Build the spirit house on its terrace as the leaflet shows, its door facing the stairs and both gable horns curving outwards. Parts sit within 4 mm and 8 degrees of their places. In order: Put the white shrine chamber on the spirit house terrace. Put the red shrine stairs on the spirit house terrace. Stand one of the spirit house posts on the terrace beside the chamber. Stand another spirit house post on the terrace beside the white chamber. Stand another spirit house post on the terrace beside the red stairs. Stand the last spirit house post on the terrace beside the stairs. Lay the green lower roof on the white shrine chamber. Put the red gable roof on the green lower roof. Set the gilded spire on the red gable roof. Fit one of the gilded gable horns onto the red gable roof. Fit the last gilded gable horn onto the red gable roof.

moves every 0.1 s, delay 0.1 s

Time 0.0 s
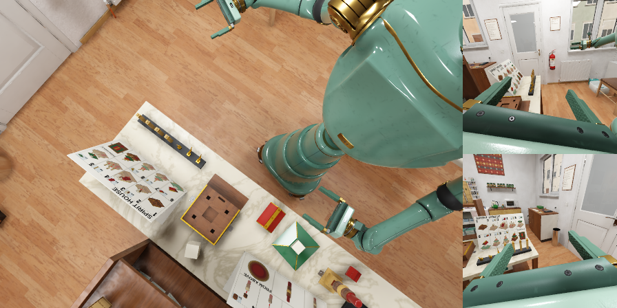C581 R472737413412507453452476585110e577707403 L565739247420507559558531575110e669716250

hold
B502498505
B508493518
L499500500 B516488535
B523483550
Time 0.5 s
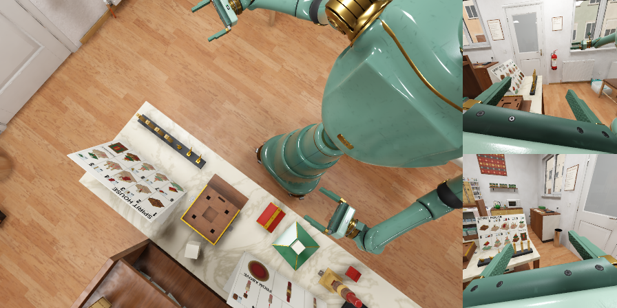C581 R464737405415507448448476582110e568707401 L565739245417507555554531578110e668716253

B528479561
B531477565
B531477565
B528479561
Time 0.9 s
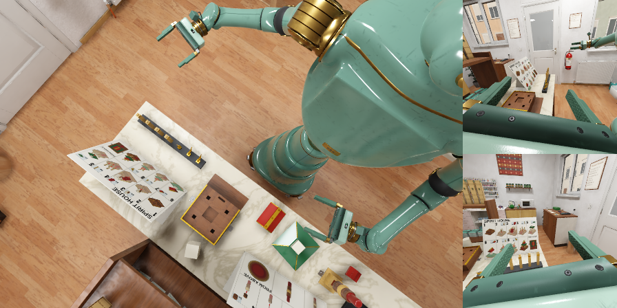C581 R433738374426507433433476571110e537707389 L562739236408507539539531587110e663716263

B523482551
B516487536
B509493519
hold
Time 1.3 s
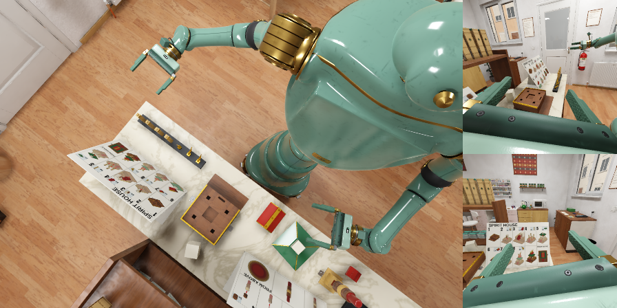C581 R418738353434507425426476563110e520707380 L562739230404507528529530591110e659716269

hold
hold
hold
hold
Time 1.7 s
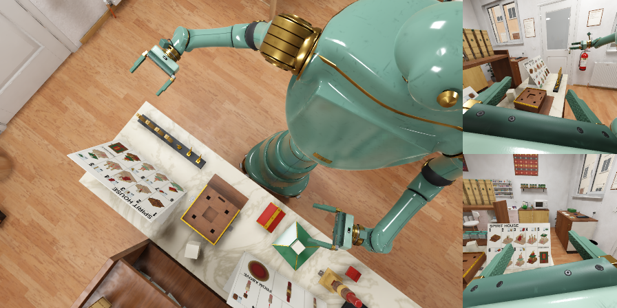C581 R418737353434507425426476563110e520707380 L563739230404507528529531591110e659716269

L501489500501500500500
L506477501502500500500
L509464501505500498500
L510455500508500498500
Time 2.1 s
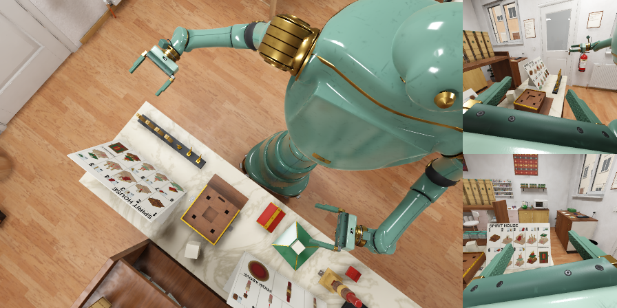C581 R419737353434507425426476563110e520707380 L565728230404508528529525592110e665714267

L510450501509500498500e525486491
L510447501510500498500e524485488
L511447501510501498500e524483484
L512447501510501498500e524480482
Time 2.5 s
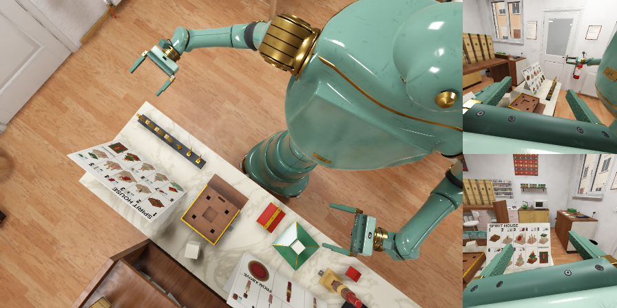C581 R418738353434507425426476563110e520707380 L569708230405508529530513595110e676707262

L511449501509500498500e521479482
L509454501508500498500e518481483
L507465500506500499500
L504475500
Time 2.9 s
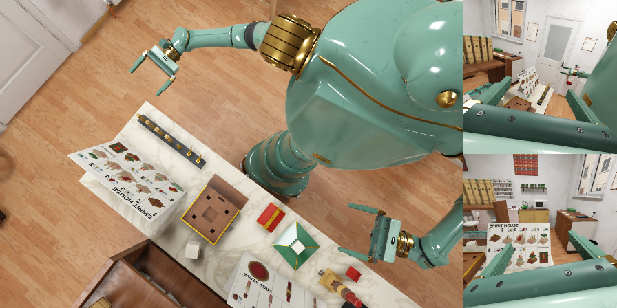C581 R418737353434507425426476563110e520707380 L573689230405508530530500595110e684699254

L502487500
L501495500
hold
hold
hold
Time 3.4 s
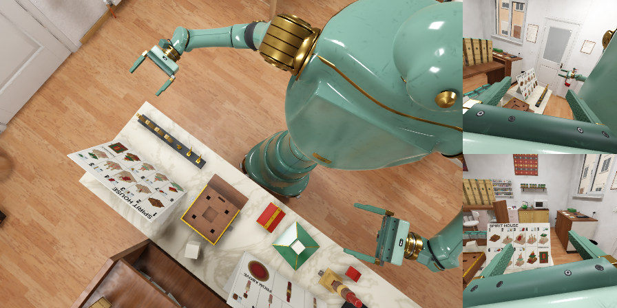C581 R418737353434507425426476563110e520707380 L574686230405508530530500595110e685697253

hold
R500500499
R500501493499499499500
R499503483499497498500
R497505470498495498500
R497507457497492497500
